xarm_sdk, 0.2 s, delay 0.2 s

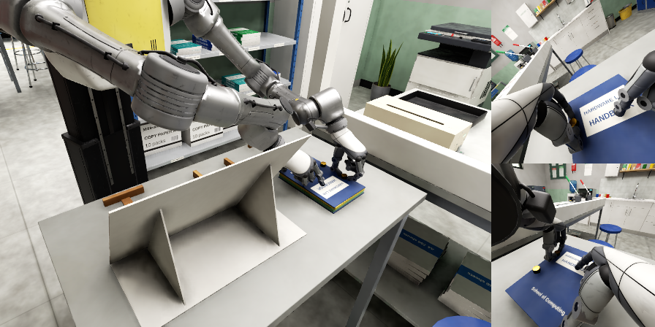R 566 207 37, -1 53 -85, 100 -2 -2, 76, tips 8 -13 132, 16 111 134, 7 47 81, -11 43 72. L 666 287 29, 3 0 -100, -99 14 -3, 7, tips 17 -34 123, 18 -67 124, 7 -46 80, -11 -44 71. Base. Camera 832 -529 565, -46 70 -55, 82 57 4
right.set_servo_cartesian([565.9, 207.1, 37.2, -178.5, -32.0, 87.9])
right.set_gripper_position(620)
right.move_thumb(8.4, -13.0, 131.6)
right.move_index(16.4, 110.5, 134.4)
right.move_middle(6.5, 47.2, 80.6)
right.move_ring(-10.9, 43.4, 71.5)
left.set_servo_cartesian([666.4, 286.7, 28.5, -178.0, 0.0, -97.8])
left.set_gripper_position(58)
left.move_thumb(16.8, -33.5, 122.5)
left.move_index(18.5, -67.2, 123.7)
left.move_middle(7.1, -46.4, 79.8)
left.move_ring(-10.6, -43.6, 71.4)
base.move(0.0, 0.0, 0.0)

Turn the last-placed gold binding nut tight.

right.set_servo_cartesian([564.4, 206.5, 24.2, -177.9, -31.8, 87.7])
right.set_gripper_position(497)
right.move_thumb(9.4, -6.0, 133.7)
right.move_index(13.2, 97.9, 136.8)
right.move_middle(6.3, 46.9, 81.1)
right.move_ring(-10.3, 43.1, 71.3)
left.set_servo_cartesian([668.2, 286.4, 26.8, -178.2, 0.1, -131.6])
left.set_gripper_position(20)
left.move_thumb(16.9, -38.8, 121.5)
left.move_index(18.7, -63.2, 123.0)
left.move_middle(7.1, -46.5, 80.0)
left.move_ring(-10.6, -43.6, 70.8)
base.move(0.1, 0.0, 0.0)
